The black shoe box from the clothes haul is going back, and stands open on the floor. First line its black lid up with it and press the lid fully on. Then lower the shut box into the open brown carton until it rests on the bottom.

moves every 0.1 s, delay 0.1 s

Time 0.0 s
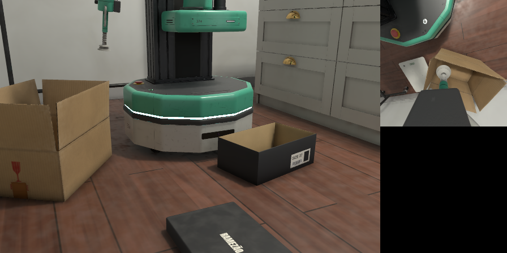C517 R429526557487599509520511403040e479401587

hold
R506501490498499501500
R515503476494498503500
R524504463490498504500
R528505456487497503500
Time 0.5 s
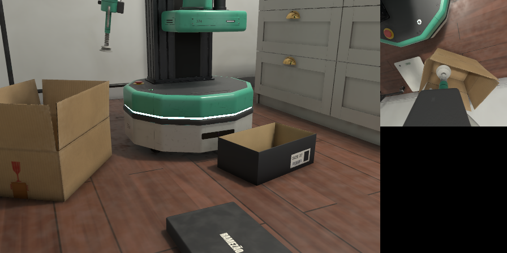C517 R433527551485599503521507403040e481401587

R530506452484496503500
R530506451482495502500
R530507451482495502500
R530507451482495503500
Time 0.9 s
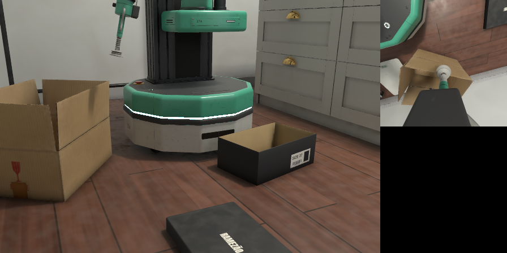C517 R445529531481596481527486405040e486401584

R531507451482495504500
R531507451483495504500
R532508450483495503500
R534508450483495503500
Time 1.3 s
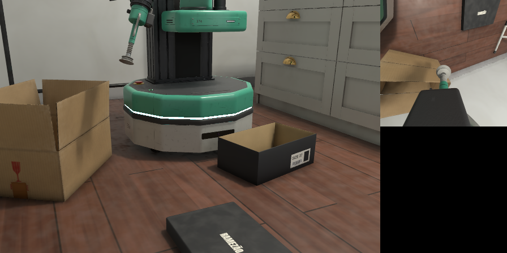C517 R457533511479588457535466413040e490404579

R533508450482494502500
R531508451483494501500
R531508451484494500500
R531508451484495500500
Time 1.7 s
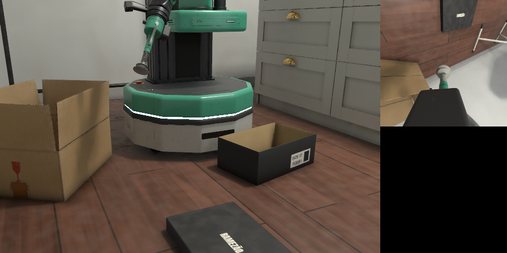C517 R470536491480575437542448425040e493412568

R530509451485495499500
R530510452487495498500
R530510451490495497500
R530511452493496496500
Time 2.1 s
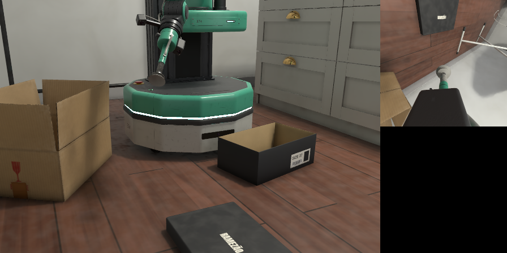C517 R483540471486562423545435439040e497424557

R527511455496496495500
R525511460498497495500
R517507472
R508503487500499499500
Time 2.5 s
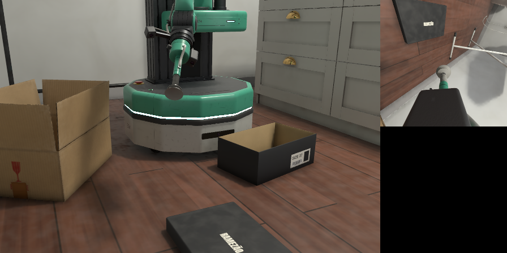C517 R494545453493559420544429444040e501435548

hold
hold
hold
hold
hold
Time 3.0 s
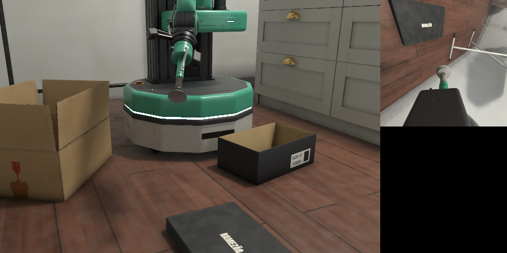C517 R495545451494559420544429444040e502437547

R499498501
hold
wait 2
R500500500
R500503500e500504501
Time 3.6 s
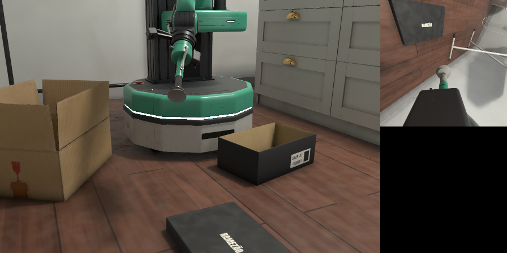C517 R495545451494559420544429444040e502436547

R500508500e500510501
R500514501e500516501
R500519501e500520501
R500525501e500526500
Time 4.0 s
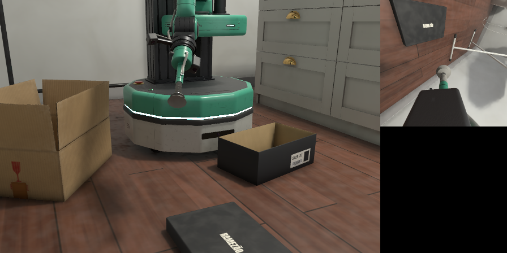C517 R495550451494559420544429444040e502440547

R500529500e500529498
R500529500e500529498
R500525500e500526499
R500521500e500523500
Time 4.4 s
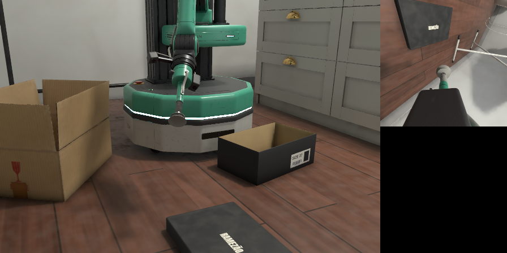C517 R495562451494559420544429444040e502451547

R499520500e500522500
R499521500e500522500
R500522500e500522500
R500521500e500522500
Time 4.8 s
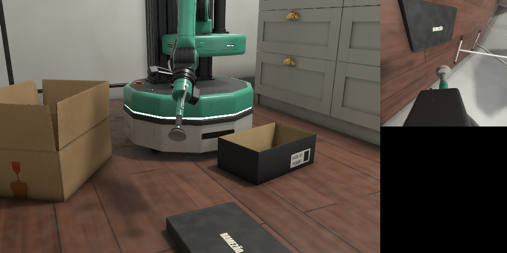C517 R495571451494559420544429444040e502461547

R500520500e500521500
R500519501e500520500
R500518501e500519500
R500518500e500519500
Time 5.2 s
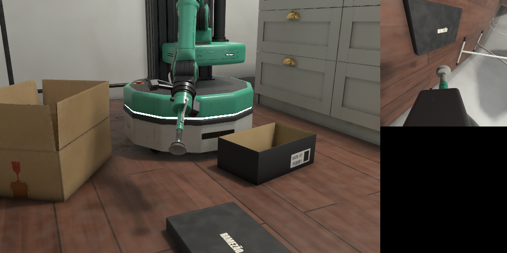C517 R495580451494559420544429444040e502470547

R500518500e500519500
R500518500e500519500
R500516500e500517501
R500512500e500514502
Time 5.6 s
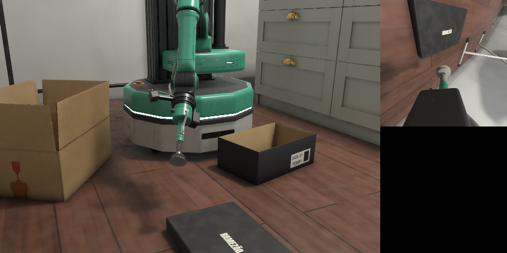C517 R495587451494559420544429444040e502478547

R500506500e500508502
hold
hold
R501501500501500499500
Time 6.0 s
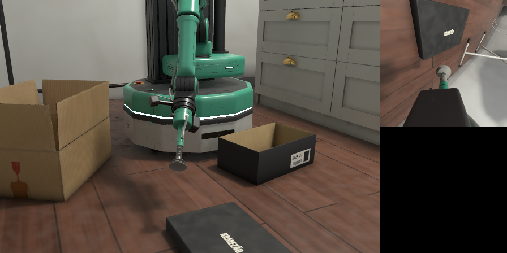C517 R495590451494559420544429444040e502481547

R509508497507500498500
R517514494514499497500
R520516493517499496500
R518514494518499496500
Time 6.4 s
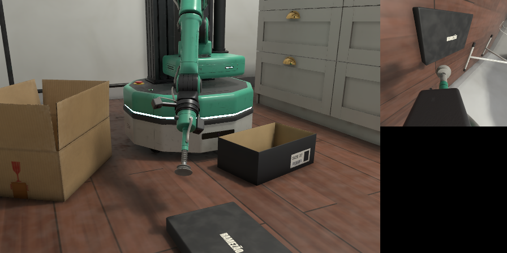C517 R499594449496569428542436436040e504482546

R517513495519499497500
R516512494519499498500
R517514495519499498500
R518515495519500498500
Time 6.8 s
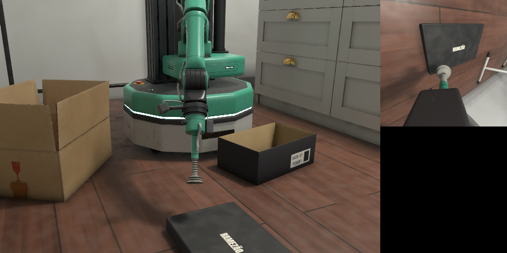C517 R506600447500586449541453422040e506486542

R519516494518500499500
R520517494517499499500
R519518496511499499500
R517516497505500499500
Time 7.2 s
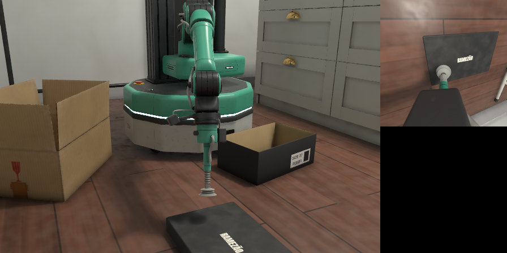C517 R514606444501596471541473413040e510501535

R510510498
hold
R500499499
hold
hold
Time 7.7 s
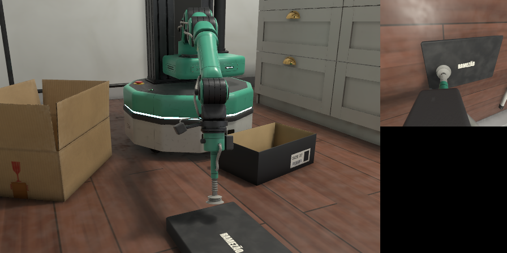C517 R518610444502596473540475412040e512510534

hold
hold
hold
R500499499
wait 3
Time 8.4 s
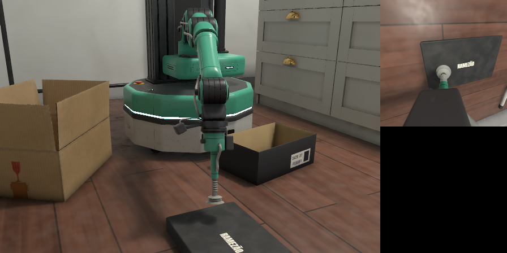C517 R518610443502596473540475412040e512511534

R500510501500500500460
R500519501
R500523502
R500517499
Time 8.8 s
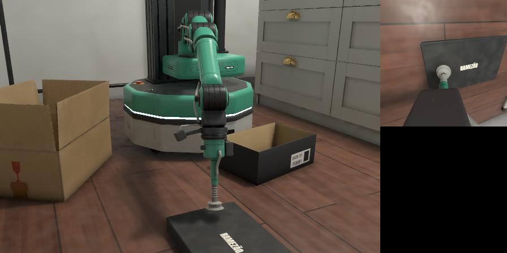C517 R518615444502597474541476412000e512515534

R500515500
R500513500
R500506499e500506500
Re500501500
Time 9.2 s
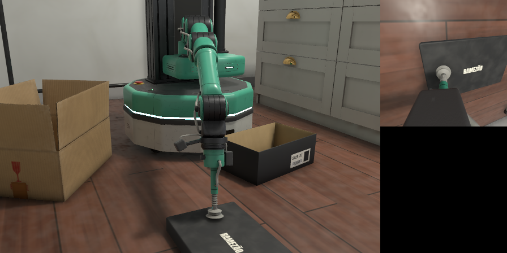C517 R518621443502596473540475412000e512522534

R500501501
hold
R500501499
R501492499499502500500
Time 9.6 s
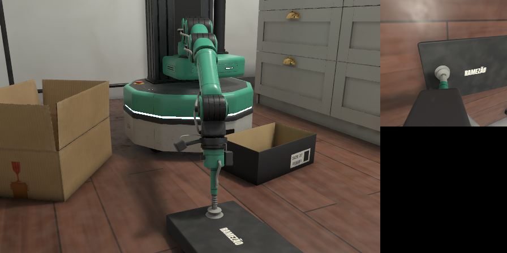C517 R518621444502597474541476412000e512523534

R502481501499504500500
R506471505499506500500
R510468511500508500500
R516465518500511500500
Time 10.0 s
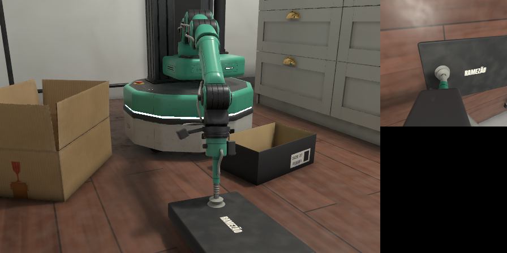C517 R519612446500596473535475410000e513513534

R519466523500512500500
R514478517500508500500
hold
hold
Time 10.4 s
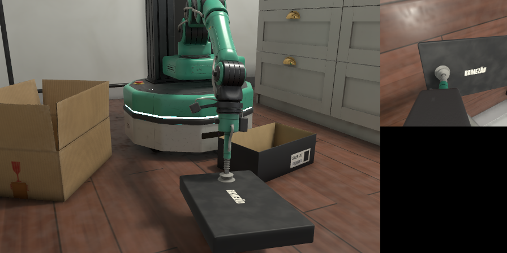C517 R525601453496596474522475406000e518494538

hold
R500500499
R500500499498500500500
R506497506498502500500
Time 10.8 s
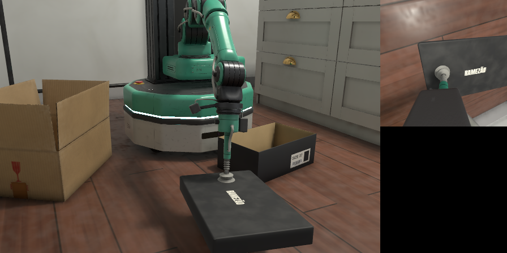C517 R525601453496597474522476406000e518494538

R515492517499505500500
R524486528500509500500
R529483536501512500500
R531482539501514500500
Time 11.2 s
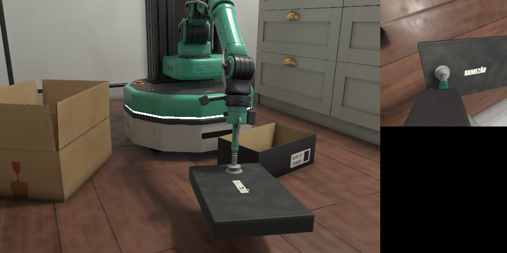C517 R532597462494596474513475404000e521487541

R531482540501515500500
R532483540501516499500
R532483540501518499500
R532485540502519499500
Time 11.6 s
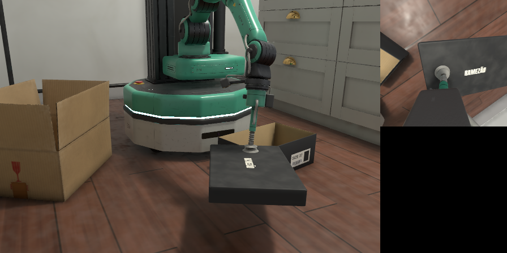C517 R545589479489597477492476403000e529474550

R532486540502519499500
R532488540501518499500
R531488539501518500500
R532489540501519500500
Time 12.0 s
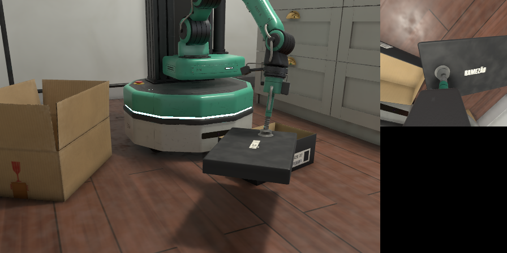C517 R558583495485597482466477409000e536467559

R532491541502519499500
R533493542501518499500
R533494542501517499500
R534497543501516499500
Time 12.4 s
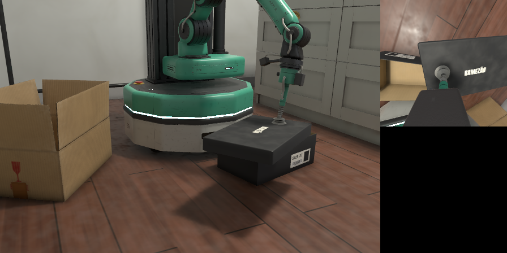C517 R572579513482598488442479421000e543464567

R533499542501516499500
R533502542501514500500
R533504541501513500500
R531507539501509500500
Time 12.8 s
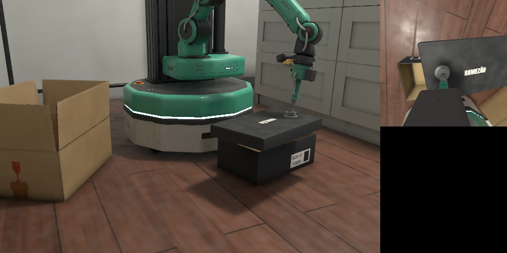C517 R585579531481598492426481435000e550463575

R527509534
R522510528500501500500
R518510522
R515509518
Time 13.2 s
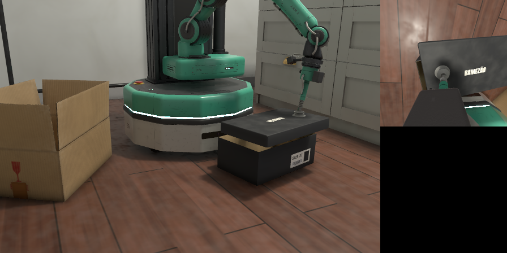C517 R596583544481598494422481440000e556465580

R512508515
R509506512
R507505509501500501500
R505504506
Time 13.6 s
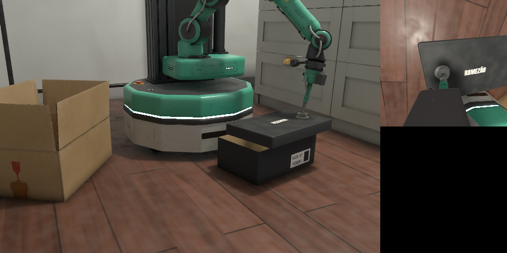C517 R601586550481598494422481440000e560468583

Re504498500
hold
hold
hold
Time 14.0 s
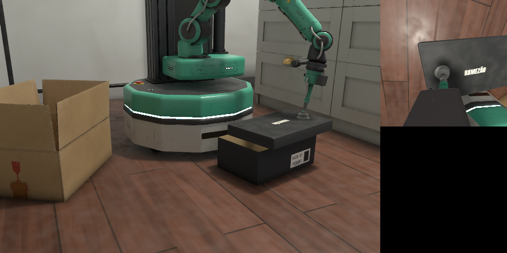C517 R602586551481598495422482440000e561468583

R500501500
R499501501
R494501507
R488501513
R485501517
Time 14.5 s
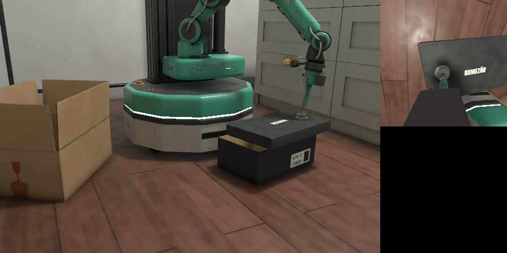C517 R600587553481598495422482440000e561468584

R485501517
R487503514
R491504510500501502500
R495506506
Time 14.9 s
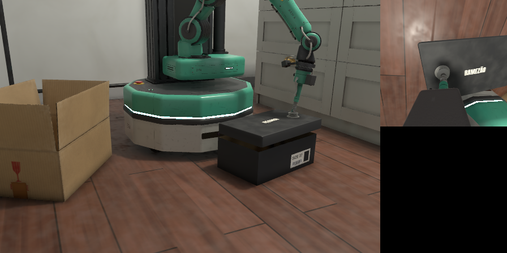C517 R594588559481598494422482440000e558464587

R498506503
R499507501
R500506500
R500506500
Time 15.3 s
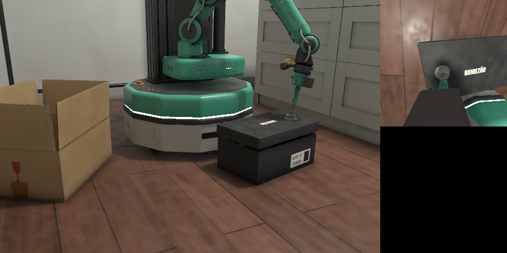C517 R593590561480598495422481440000e558464587

R500505499500500500500
R500506499
R500506500
R500507500
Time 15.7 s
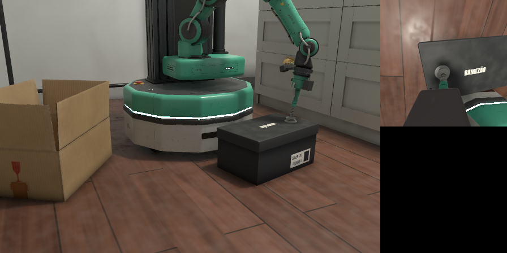C517 R593592561481598495422482440000e559466587

R500507500
hold
hold
R500500500
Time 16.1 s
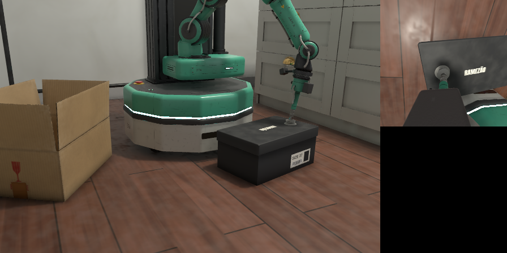C517 R593595561481598495422482440000e560467586

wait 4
R500501500
hold
hold
hold
R500504500
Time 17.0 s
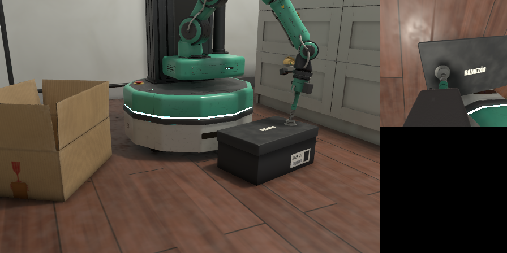C517 R593595561481598495422482440000e560467586

R500509500
R499511500
R499510500
R500509500
